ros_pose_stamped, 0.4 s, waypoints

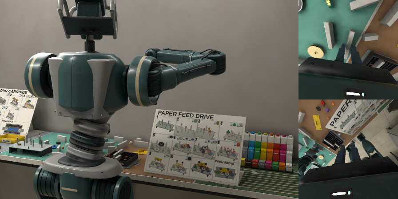R 377 -129 1115, -2 0 -100, -56 -83 1, 19. L 471 195 842, -1 -1 -100, 16 -99 0, 20. Base. Camera -1216 -680 1408, 93 33 -17, 34 -94 1
right_pose: {position: {x: 0.3765, y: -0.1289, z: 1.1153}, orientation: {x: 0.955, y: -0.295, z: -0.008, w: 0.002}}
right_gripper: {position: 0.0189}
left_pose: {position: {x: 0.4707, y: 0.1954, z: 0.8423}, orientation: {x: 0.997, y: 0.081, z: -0.004, w: 0.002}}
left_gripper: {position: 0.0196}
base: {forward: 0.0000, left: 0.0000, turn_left: 0.000}

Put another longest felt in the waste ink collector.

right_pose: {position: {x: 0.3766, y: -0.1289, z: 1.1153}, orientation: {x: 0.955, y: -0.295, z: -0.008, w: 0.002}}
left_pose: {position: {x: 0.4704, y: 0.1950, z: 0.8387}, orientation: {x: 0.997, y: 0.081, z: -0.003, w: 0.003}}
left_gripper: {position: 0.0000}
base: {forward: -0.0005, left: -0.0003, turn_left: 0.000}
